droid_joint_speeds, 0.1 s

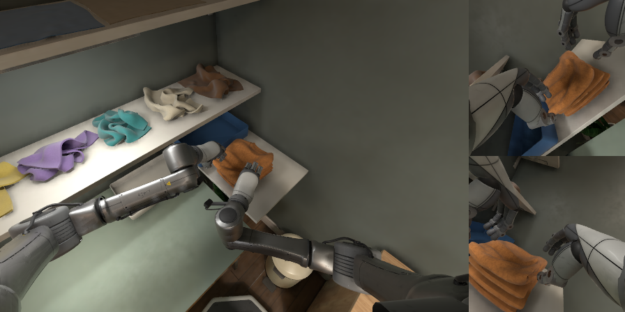R joints 21 16 -69 91 -54 -96 108, 566 -80 1000, 66 -22 -72, 60 -44 67, 48, tips 13 19 134, 24 83 135, 7 83 135, -11 84 132. L joints 36 34 -61 101 16 -45 22, 646 44 995, 32 0 -95, -59 78 -20, 35, tips 14 -25 134, 24 -76 136, 7 -77 135, -12 -77 131. Torso joints 938. Base. Camera 133 -4 1633, 65 -4 -76, -6 -100 0

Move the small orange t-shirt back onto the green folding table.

[0.05, -0.49, 0.05, -0.71, -0.22, -0.30, 0.38, 0.54, 0.000, 0.000, 0.000, 0.000, 0.000, 0.000, 0.000, 0.000, 0.000, 0.000, 0.000, 0.000, -0.02, -0.05, 0.01, -0.22, -0.01, 0.27, -0.07, 0.66, 0.000, 0.000, 0.000, 0.000, 0.000, 0.000, 0.000, 0.000, 0.000, 0.000, 0.000, 0.000, 0.000, 0.000, 0.000, 0.00]
